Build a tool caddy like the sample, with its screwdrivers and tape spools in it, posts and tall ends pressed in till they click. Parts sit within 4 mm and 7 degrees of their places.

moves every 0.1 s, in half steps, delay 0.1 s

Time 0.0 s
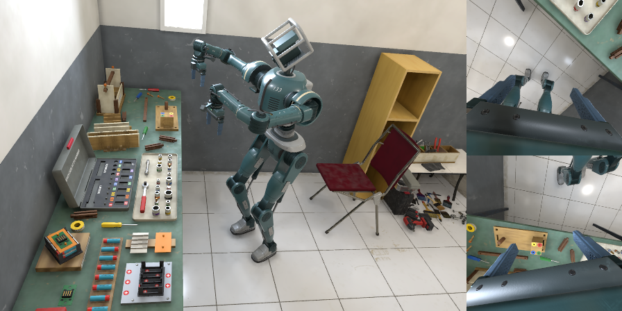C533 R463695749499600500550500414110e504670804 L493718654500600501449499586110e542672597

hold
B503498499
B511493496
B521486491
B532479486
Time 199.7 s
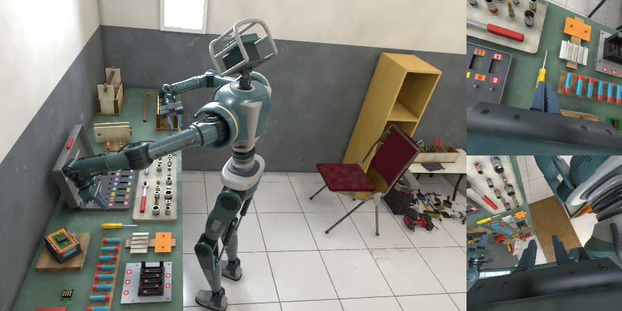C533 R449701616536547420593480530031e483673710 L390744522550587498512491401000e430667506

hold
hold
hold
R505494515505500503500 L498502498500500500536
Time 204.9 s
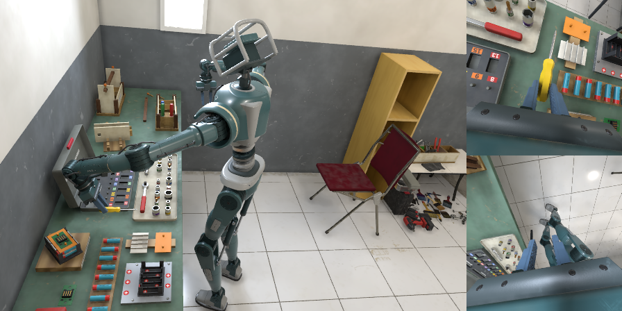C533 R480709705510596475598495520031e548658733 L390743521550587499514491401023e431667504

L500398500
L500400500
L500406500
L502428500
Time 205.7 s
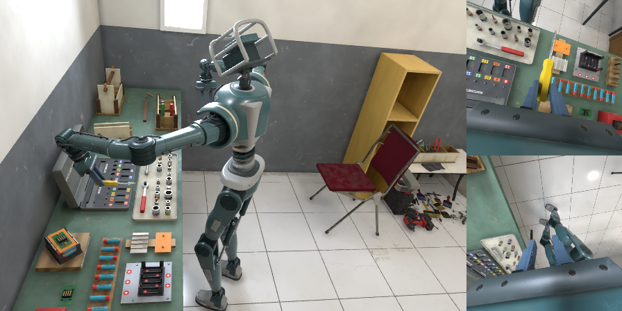C533 R480709705510596475598495520031e548658733 L390714520550586498513490401023e434658499

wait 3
B502497498
B506492494
B510486489
R499502504500500500500 B514480485
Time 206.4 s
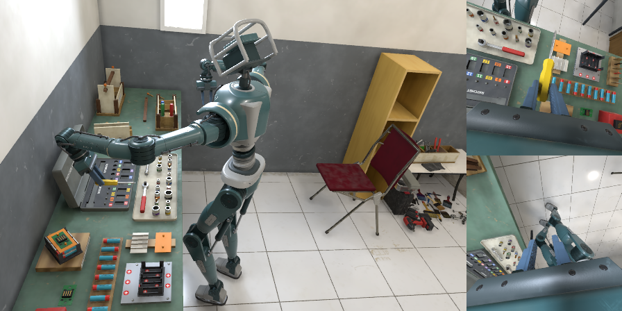C533 R481709708510596475598495519031e549658736 L389714524550586498512491401023e432658504

B517475481
B520471478
B523468476
B525465474
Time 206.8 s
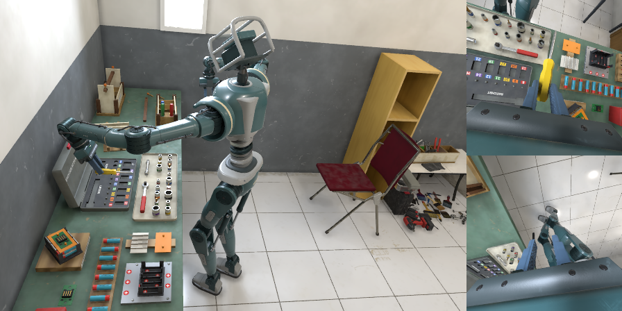C533 R484709723508596475599495513031e554658748 L382714545550586495507491401023e423658524

B526463472
B526461471
B525462471
B525463472
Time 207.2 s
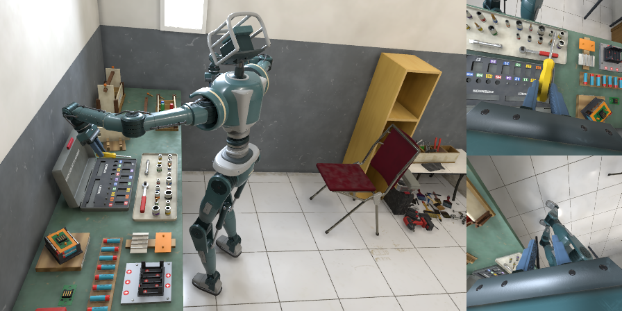C533 R491709745506596474600495505031e563658764 L374714576550586491498490400023e414658552

B524465473
R500500498 B522468476
B519472479
B517476482
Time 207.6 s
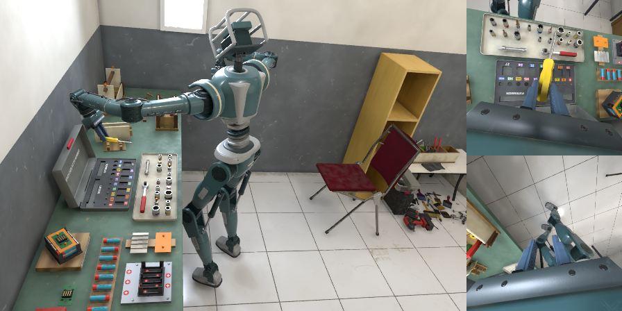C533 R499709765504596474600495498031e572658777 L370714604549586487491490401023e407658576

B513481485
B510487490
B505493494
B503496497
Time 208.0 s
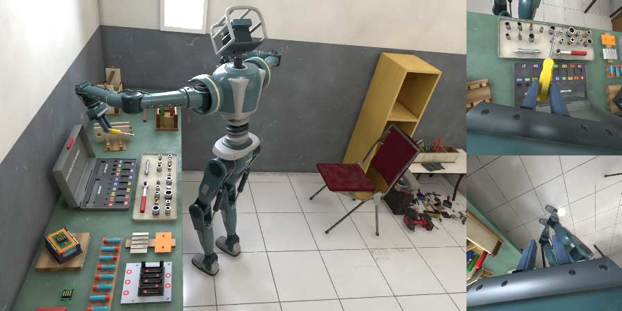C533 R503709774503596474600495494031e576658783 L368714619548586485487490401023e405658588

B506495495
B514489489
B523481481
B530474475
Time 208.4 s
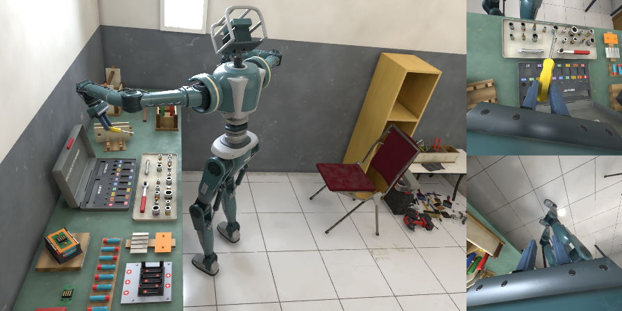C533 R505709779503597474599495491031e578658788 L366714627548586485485491402023e402658598

B536469470
B540465467
B542463465
B543463464
